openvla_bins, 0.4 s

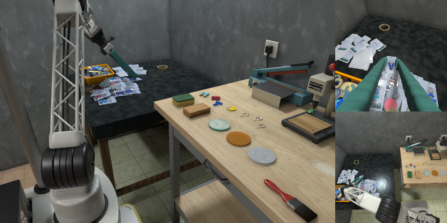R -267 -281 1845, 50 53 69, 59 37 -72, 42. Camera 1421, -2 -88 -47

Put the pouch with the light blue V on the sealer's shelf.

129 137 132 126 125 127 49
